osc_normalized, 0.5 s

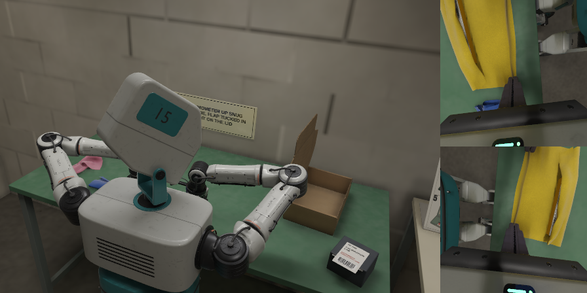R 302 3 15, 0 14 -99, 100 -3 0, 2. L 320 208 13, 0 -2 -100, -100 3 0, 2. Camera -617 -439 901, 83 31 -47, 37 -93 5

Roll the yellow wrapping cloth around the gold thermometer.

[0.017, 0.002, 0.028, -0.006, -0.001, 0.000, 0.95, 0.016, -0.001, 0.022, 0.000, 0.000, 0.000, 0.95]
